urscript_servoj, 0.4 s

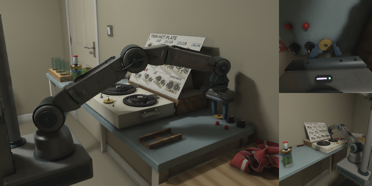R joints 22 52 2 51 3 69 -24, 721 -247 16, 17 1 -99, -3 100 0, 45. Torso joints 379. Base. Camera -83 -899 412, 49 82 -29, 86 -51 0
servoj([0.3896, 0.9021, 0.0265, 0.8872, 0.0497, 1.1983, -0.4219])
rq_move(152)
set_torso([0.379])
set_base([0.000, 0.000, 0.0000])

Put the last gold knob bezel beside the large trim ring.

servoj([0.3987, 0.8355, 0.0276, 0.9195, 0.0509, 1.2328, -0.4277])
rq_move(175)
set_base([0.000, 0.000, -0.0003])
